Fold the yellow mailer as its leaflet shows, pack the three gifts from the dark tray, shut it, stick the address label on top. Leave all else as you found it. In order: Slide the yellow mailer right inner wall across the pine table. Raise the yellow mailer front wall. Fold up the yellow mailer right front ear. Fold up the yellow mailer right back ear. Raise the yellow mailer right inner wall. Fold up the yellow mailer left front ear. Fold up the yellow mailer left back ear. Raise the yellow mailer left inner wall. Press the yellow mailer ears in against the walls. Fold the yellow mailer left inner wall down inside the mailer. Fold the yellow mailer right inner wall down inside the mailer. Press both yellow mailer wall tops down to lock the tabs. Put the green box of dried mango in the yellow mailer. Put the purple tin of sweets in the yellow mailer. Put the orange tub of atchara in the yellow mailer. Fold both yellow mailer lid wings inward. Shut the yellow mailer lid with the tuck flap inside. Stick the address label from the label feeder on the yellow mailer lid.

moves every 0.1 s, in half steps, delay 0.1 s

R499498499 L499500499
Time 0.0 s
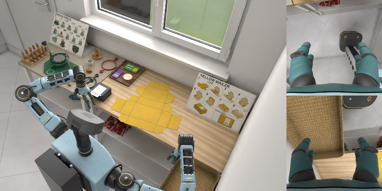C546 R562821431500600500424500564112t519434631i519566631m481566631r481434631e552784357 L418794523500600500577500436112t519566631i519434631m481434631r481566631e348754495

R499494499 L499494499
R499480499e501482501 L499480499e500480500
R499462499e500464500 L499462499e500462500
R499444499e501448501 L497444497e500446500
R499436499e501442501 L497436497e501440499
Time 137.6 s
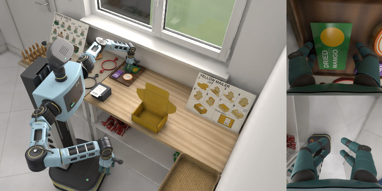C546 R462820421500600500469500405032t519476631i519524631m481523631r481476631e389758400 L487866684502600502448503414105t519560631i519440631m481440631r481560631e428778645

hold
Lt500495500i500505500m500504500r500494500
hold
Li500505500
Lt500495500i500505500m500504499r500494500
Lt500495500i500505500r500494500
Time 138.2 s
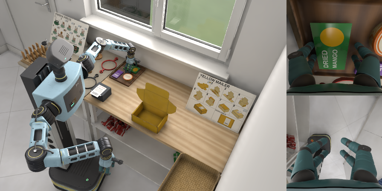C546 R462820421500600500469500405032t519476631i519524631m481523631r481476631e389758400 L487866684502600502448503414095t519556631i519445631m481444631r481555631e428778645

Lt500494500i500505500m500504499r500494500
Lt500494500i500505500m500505500r500494500
Lt500494500i500505500m500506500r500493500
Lt500494500i500505500m500506500r500493500
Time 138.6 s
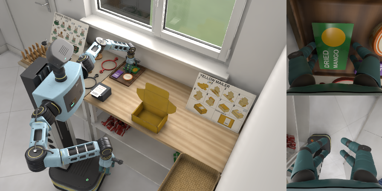C546 R462820421500600500469500405032t519476631i519524631m481523631r481476631e389758400 L487866684502600502448503414084t519550631i519450631m481449631r481550630e428778645

Lt500494500i500505500m500506500r500493500
Lt500494500i500506500m500506500r500493500
Lt500493501m500501501r500498501
Lt500495501i500506501m500506501r500493501
Lt500489500i500516500m500517500r500482500
Lt500482499i500526498m500528497r500472497
Lt500481499i500529497m500529497r500470497
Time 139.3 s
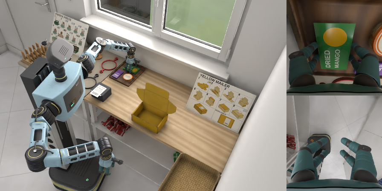C546 R462820421500600500469500405032t519476631i519524631m481523631r481476631e389758400 L487866684502600502448503414075t519546631i519454631m481454631r481546631e428778645

L499496499t500481499i500528497
L494462492e463504506
L487422479e432500509
L476398456e410498509
L466398429e405496505
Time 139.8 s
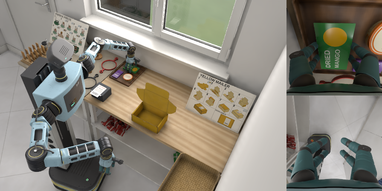C546 R462820422500600500469500405032t519476631i519524631m481523631r481476631e389758400 L486861683502600502448503414074t519545631i519455631m481455631r481545631e423778646

L471422401e418492500
L483448381e438494497
L493470369e460496497
L498482363e477500497
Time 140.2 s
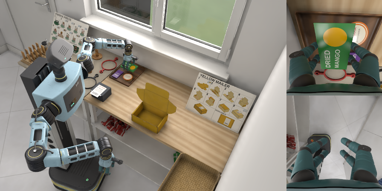C546 R462820421500600500469500405032t519476631i519524631m481523631r481476631e389758400 L482847666503600503448504414074t519545631i519455631m481455631r481545631e407777646

L500488361e490500499
L501488360e503500500
L501490360e516500501
L501488360e523498503
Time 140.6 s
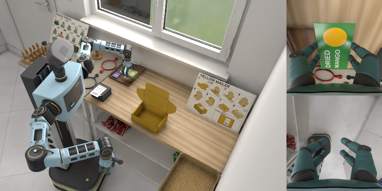C546 R462820421500600500469500405032t519476631i519524631m481523631r481476631e389758400 L482845647502600504449504414074t519545631i519455631m481455631r481545631e405777646

L501490360e533496504
L501490360e547492504
L500490359e559492503
L498490360497502503500e572492501
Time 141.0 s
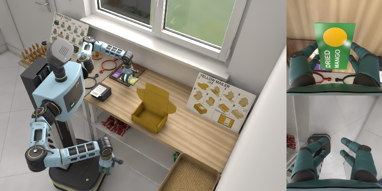C546 R462820421500600500469500405032t519476631i519524631m481523631r481476631e389758400 L483843621502600504449504414074t519545631i519455631m481455631r481545631e412776647

L492490360
L483492361
L470494363
L461496366
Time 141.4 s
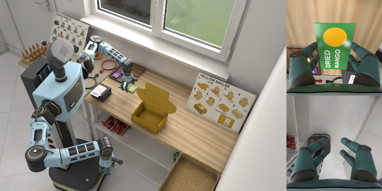C546 R462820421500600500469500405032t519476631i519524631m481523631r481476631e389758400 L482842598502600503448504415074t519545631i519455631m481455631r481545631e426774646

L461498366
L473498369496502501500
L505500376
Re500500500 L543500385496502501500e634468425
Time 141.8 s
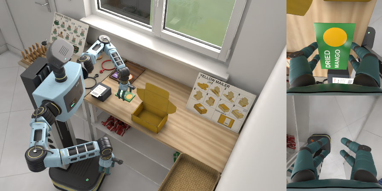C546 R462820421500600500469500405032t519476631i519524631m481523631r481476631e389758400 L477842576501600503448503415074t519545631i519455631m481455631r481545631e444770640

L577502399e627466415
L600500413e609468413
L609500422497500500500e593476409
L614500425
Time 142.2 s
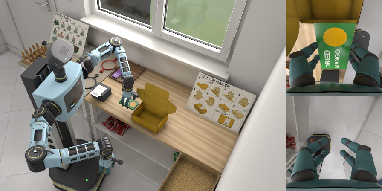C546 R462820421500600500469500405032t519476631i519524631m481523631r481476631e388758400 L490842560500600502447502415074t519545631i519455631m481455631r481545631e464765626

L616500426496502499500
L616500426
L616500426
L610500429
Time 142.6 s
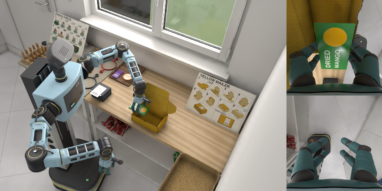C546 R462820421500600500469500405032t519476631i519524631m481523631r481476631e388758400 L507843549499600501447500415074t519545631i519455631m481455631r481545631e473765614

L578500447
hold
hold
hold
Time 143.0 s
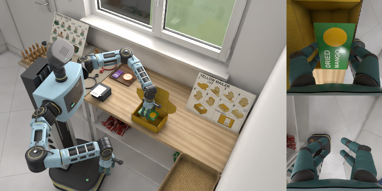C546 R462821421500600500469500405032t519476631i519524631m481523631r481476631e388758400 L521843540500600500446500416074t519545631i519455631m481455631r481545631e479766600

hold
L500498500
L503502503
L506510511
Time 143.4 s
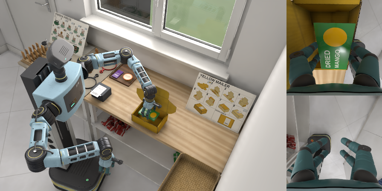C546 R462820421500600500469500405032t519476631i519524631m481523631r481476631e388758400 L521843540500600500446500416074t519545631i519455631m481455631r481545631e479766600

L509518517
L510522521
L509532517
L504544513
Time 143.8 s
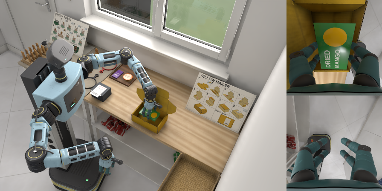C546 R462820421500600500469500405032t519476631i519524631m481523631r481476631e388758400 L523846542500600500446500416074t519545631i519455631m481455631r481545631e479768601

L500558506e506518483
L500564503e507526479
L499566501e504526482
L499566501e503534483
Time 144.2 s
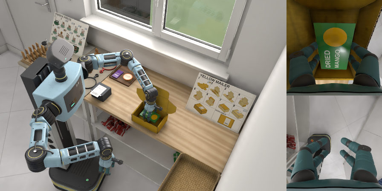C546 R462820421500600500469500405032t519476631i519524631m481523631r481476631e388758400 L524856543500600500446500416074t519545631i519455631m481455631r481545631e480772598

L497556500e501526484
L497538500
L499522501
L499512501
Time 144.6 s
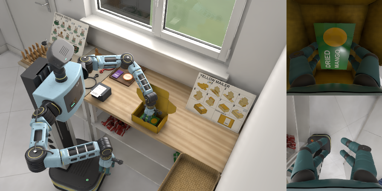C546 R462820421500600500469500405032t519476631i519524631m481523631r481476631e388758400 L524865543500600500446500416074t519545631i519455631m481455631r481545631e480775596

L499508501
hold
hold
L497502500499500501500t500486500i500521499m500522499r500478499
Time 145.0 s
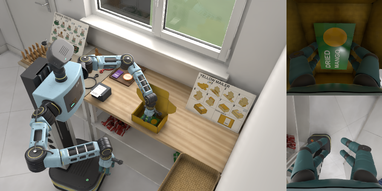C546 R462820421500600500469500405032t519476631i519524631m481523631r481476631e388758400 L524866543501600500446501416074t519545631i519455631m481455631r481545631e480776596

Lt500495500i500507500m500507500r500493500
Lt500501500i500499500m500499500r500501500
Lt500503500i500497500m500497500r500503500
Lt500505500i500496500m500496500r500505500
hold
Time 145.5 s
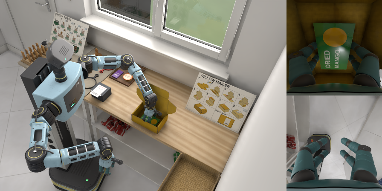C546 R462820421500600500469500405032t519476631i519524631m481523631r481476631e388758400 L524866543500600500446500416078t519547631i519452631m481452631r481546631e480776596

Lt500503500i500497500m500497500
hold
L499492501
L499454501
L497410503i500501500m500501500r500501500
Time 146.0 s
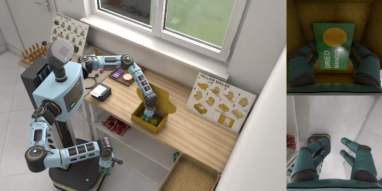C546 R462820421500600500469500405032t519476631i519524631m481523631r481476631e388758400 L524866543500600500446500416085t519550631i519449631m481449631r481550631e480776596

L487378501m500501500
L470374504
L438400514
L405436527501502501500
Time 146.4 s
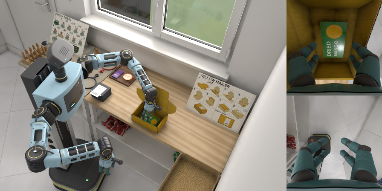C546 R462820421500600500469500405032t519476631i519524631m481523631r481476631e388758400 L521847543501600499446500416085t519551631i519450631m481449631r481551631e478767604

L386470547e456480584
L377488561e448488586
L379496571500502503500
L379498574
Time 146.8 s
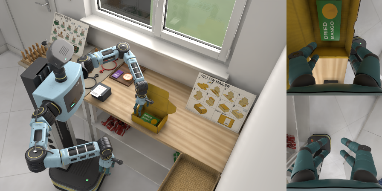C546 R462820421500600500469500405032t519476631i519524631m481523631r481476631e388758400 L504842551501600500446500416085t519551631i519450631m481449631r481551631e469764619

L379500577500502503500
L381500580
L396500591501502501500
L417500603
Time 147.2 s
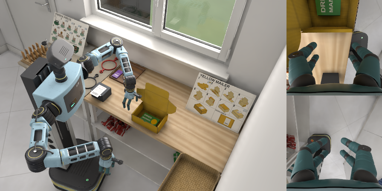C546 R462820421500600500469500405032t519476631i519524631m481523631r481476631e388758400 L484842563501600499445500417085t519551631i519450631m481449631r481551631e453768635

L457500618
L492500627
L517502633503502503500
L524502637e400522522
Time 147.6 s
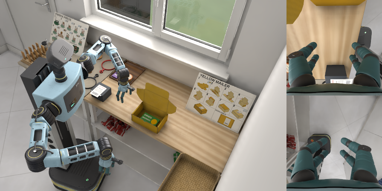C546 R462820421500600500469500405032t519476631i519524631m481523631r481476631e388758400 L478841582501600499444500417085t519551631i519450631m481449631r481551631e431773645

L512504639e400524513
L491504637
L468506634
L452506633
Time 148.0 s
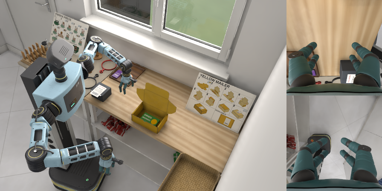C546 R462820421500600500469500405032t519476631i519524631m481523631r481476631e389758400 L480842605500600499444499417085t519551631i519450631m481449631r481551631e413777646

L444506630e387506486
L440506629e397508479
L440508629e408504476
L438508627e422496476
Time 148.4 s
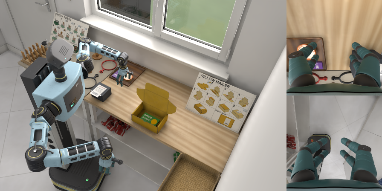C546 R462820421500600500469500405032t519476631i519524631m481523631r481476631e389758400 L471843626501600499444500417085t519551631i519450631m481449631r481551631e395778644

L438508630e438494478
L440508629
L444512630e465478487
L454518629e489478497
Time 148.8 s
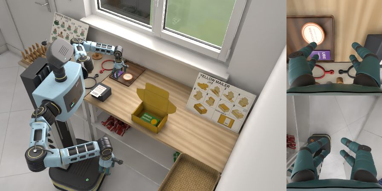C546 R462820421500600500469500405032t519476631i519524631m481523631r481476631e389758400 L462845647500600499444500417085t519551631i519450631m481449631r481551631e386776640

L481536625
L507550612
L517544576
L513526541
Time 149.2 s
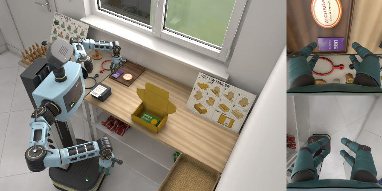C546 R462820421500600500469500405032t519476631i519524631m481523631r481476631e389758400 L459851667500600499444499417085t519551631i519450631m481449631r481551631e391775643

hold
hold
hold
L497498500
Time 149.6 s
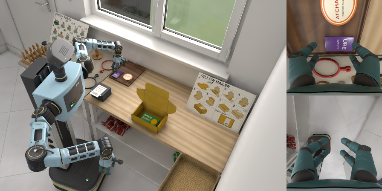C546 R462820421500600500469500405032t519476631i519524631m481523631r481476631e389758400 L460853670500600500444500417085t519551631i519450631m481449631r481551631e392776643

hold
hold
L499498499
hold
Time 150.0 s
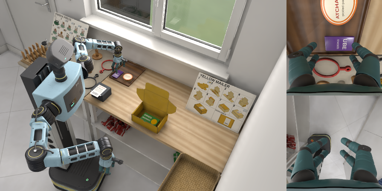C546 R462820421500600500469500405032t519476631i519524631m481523631r481476631e389758400 L460853670500600500444500417085t519551631i519450631m481449631r481551631e392776643

hold
L499504499t500511500i500488500m500489500r500511500
L499510499t500515500i500484500m500484500r500515500
L497516500m500486500r500514500
L497516500t500507500
L499516501
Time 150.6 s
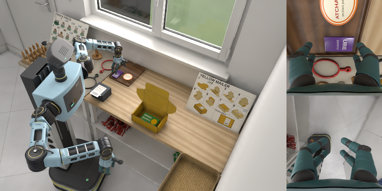C546 R462820421500600500469500405032t519476631i519524631m481523631r481476631e389758400 L460855670500600500444500417112t519565631i519435631m481435631r481564631e393776643

L497516500
L497516500e501514499
L497516500e501514499
L497516500e503508500
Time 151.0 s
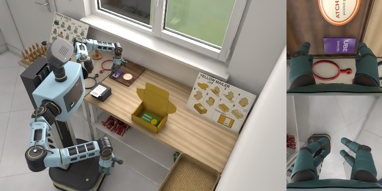C546 R462820421500600500469500405032t519476631i519524631m481523631r481476631e389758400 L460858670500600500444500417112t519566631i519434631m481434631r481566631e393777643

L497516500e503506500
L497516500e503506500
L497516500e503506500
L497518500
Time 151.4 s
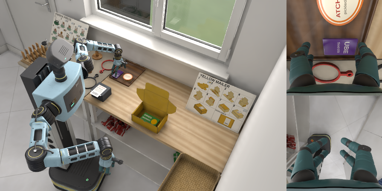C546 R462820421500600500469500405032t519476631i519524631m481523631r481476631e389758400 L460861670500600500444500417112t519566631i519434631m481434631r481566631e394778643

L499518501
L503514506
L506508511
L510502516
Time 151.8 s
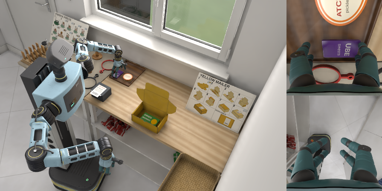C546 R462820421500600500469500405032t519476631i519524631m481523631r481476631e389758400 L460863670500600500444500417112t519567631i519434631m481434631r481567631e396779644

L511500520t500498501
L513498521r500498501
L513496521r500497501
L510490516t499497501
